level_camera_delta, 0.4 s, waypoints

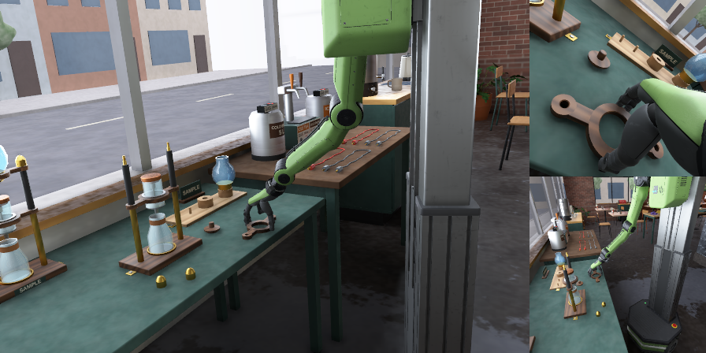R -57 581 1424, -1 100 1, -81 -1 59, 82, tips 15 0 124, 24 97 125, 6 97 125, -10 42 56. Base. Camera 595, -2 28 96, 100 7 0

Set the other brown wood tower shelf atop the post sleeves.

R500446499500503500485t501523500i499487501m500488500r500500500 B500500500
